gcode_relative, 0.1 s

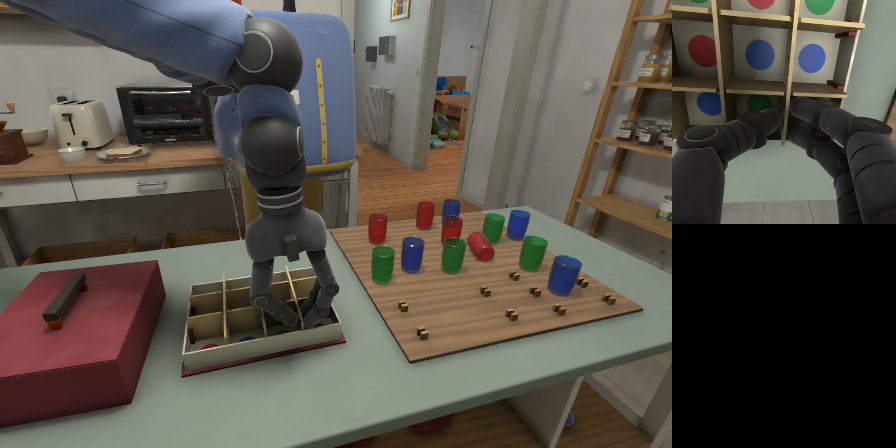R 775 -251 49, 1 9 -100, 14 99 9, 6, tips 0 -15 177, 15 15 178, -15 14 178. Base. Camera 1199 -388 404, -82 39 -42, 42 91 1

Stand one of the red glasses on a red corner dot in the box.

G91 G1 X0.2 Y-0.2 Z4.6 A0.0 B0.0 C0.0 S16.5
M100 (thumb) 0.0 -4.4 0.0
M100 (index) 0.0 5.1 0.0
M100 (middle) 0.0 5.1 0.0
